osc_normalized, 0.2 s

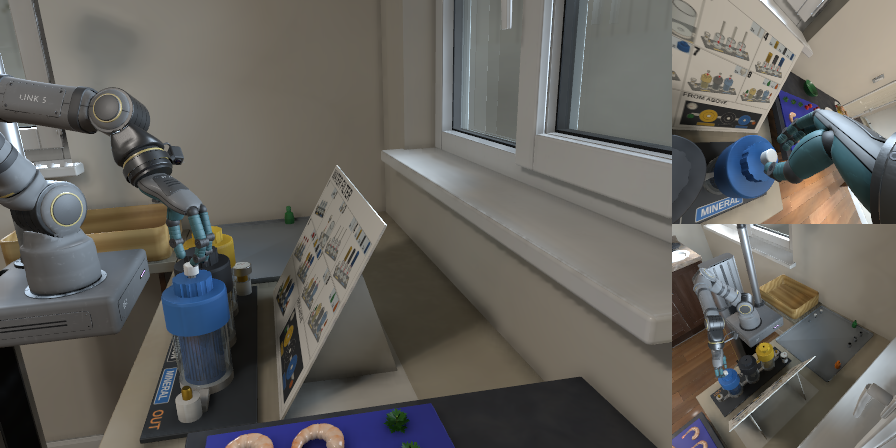R 365 -329 215, -3 -3 -100, 71 -71 0, 30, tips 13 19 104, 17 62 105, 4 60 105. Base. Camera 484 -1009 449, 12 95 -29, 99 -14 -5

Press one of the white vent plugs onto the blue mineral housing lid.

[-0.003, -0.005, 0.004, 0.009, -0.009, 0.000, 0.29, 0.000, 0.000, 0.000, 0.000, -0.006, 0.000, 0.000, 0.000, 0.000, 0.000, 0.000, 0.000]
